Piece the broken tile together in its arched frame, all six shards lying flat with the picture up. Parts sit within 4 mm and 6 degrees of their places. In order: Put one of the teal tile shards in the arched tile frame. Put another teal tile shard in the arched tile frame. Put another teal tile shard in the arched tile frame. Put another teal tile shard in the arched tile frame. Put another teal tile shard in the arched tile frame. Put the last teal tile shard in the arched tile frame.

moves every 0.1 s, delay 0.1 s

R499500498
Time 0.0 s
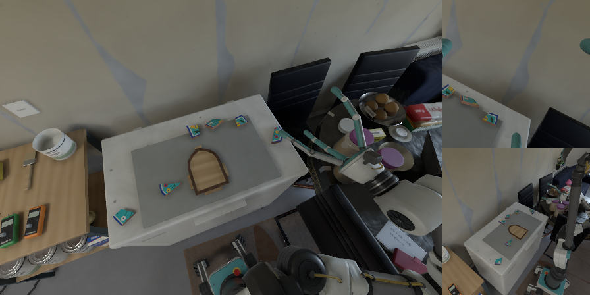C561 R561604326448508585585511551175t500404700i583548700m417548700e649655217

R500497497
R500490496501500500500e503493501
R501481495e505483500
R501472495e507473501
R501469496e507469503
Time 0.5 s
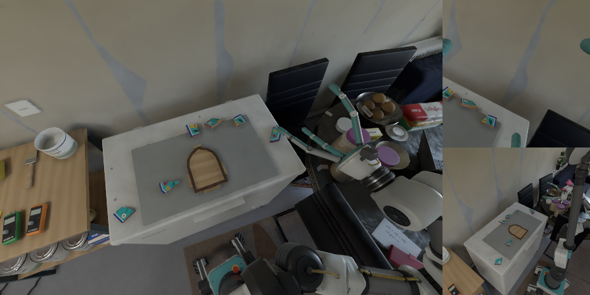C561 R559603329448507585585511551175t500404700i583548700m417548700e647656221

R499473498500500500500e506471504
R499478499e506475502
R499479498e506475501
R499477499e506472500
R498478500e506471500
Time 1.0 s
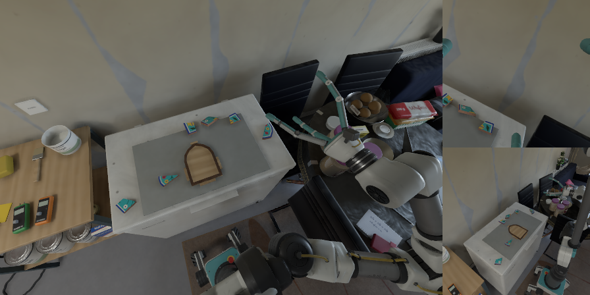C561 R553603341448507585585511551175t500404700i583548700m417548700e644654233

R498477500e505469500
R498479501e505469499
R497483501e505470497
R497491501499500500500e503480497
R497497501
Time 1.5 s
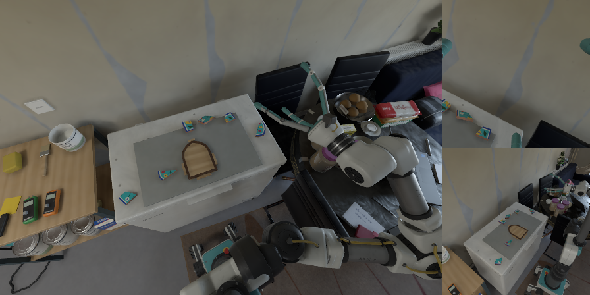C561 R547605352448507585585511551175t500404700i583548700m417548700e640651243

hold
hold
hold
hold
hold
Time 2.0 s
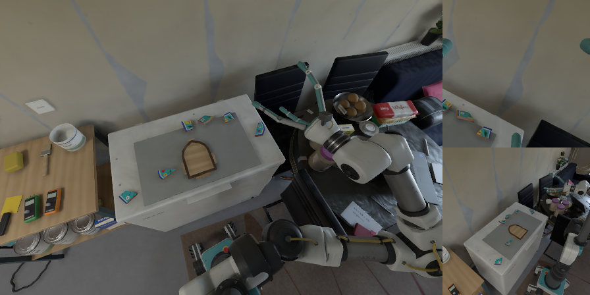C561 R546607354448508585585511551175t500404700i583548700m417548700e640650244

B500500502
B500498511
B500496524
R499501500 B500494537
B500492549
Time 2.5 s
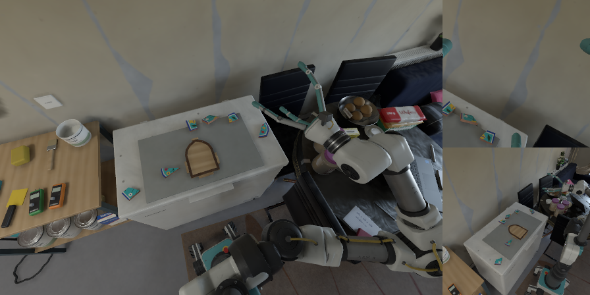C561 R546606354448508585585511551175t500404700i583548700m417548700e640650242

B500491559
B500490567
B500489572
B501488576
B501488576
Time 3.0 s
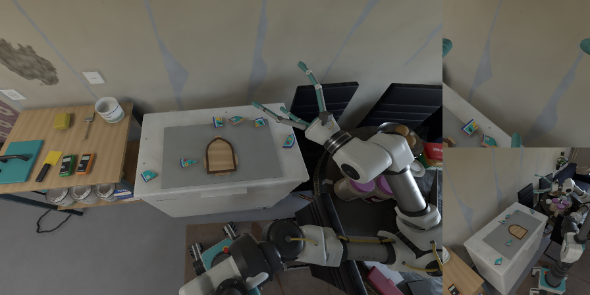C561 R546606354448508585585512551175t500404700i583548700m417548700e640650240

B501489574
B500490569
B500491562
B500492552
B500493541
